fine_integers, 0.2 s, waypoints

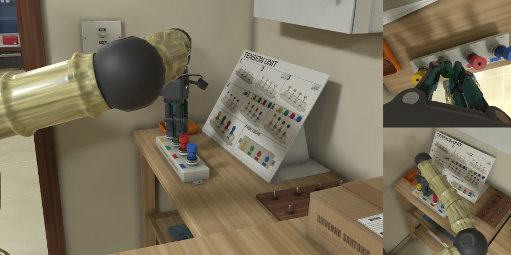R 604 266 48, 1 0 -100, -19 -98 0, 23. Camera 700 -866 443, -5 94 -33, 100 5 0
60441,26619,4763,-31233,3029,-119,2259

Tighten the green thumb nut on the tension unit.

60462,26624,4757,-29729,9823,-102,0
